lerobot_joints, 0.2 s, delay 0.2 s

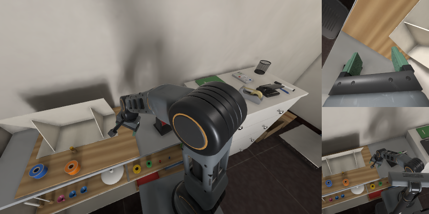R joints -24 7 120 15 42 49, 412 197 144, 12 25 -96, 56 78 27, 76. Torso joints 488. Base. Camera 17 142 658, 67 -21 -71, -30 -95 0
{"j1.pos": -24.5, "j2.pos": 6.6, "j3.pos": 120.4, "j4.pos": 15.4, "j5.pos": 41.7, "j6.pos": 49.4, "grip.pos": 81, "t1.pos": 487.9, "forward.pos": 0.0, "left.pos": 0.0, "turn_left.pos": 0.0}

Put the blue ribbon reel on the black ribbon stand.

{"j1.pos": -42.1, "j2.pos": 11.7, "j3.pos": 116.5, "j4.pos": -1.3, "j5.pos": 32.9, "j6.pos": 65.6, "grip.pos": 81, "t1.pos": 487.9, "forward.pos": 0.0, "left.pos": 0.0, "turn_left.pos": 0.0}
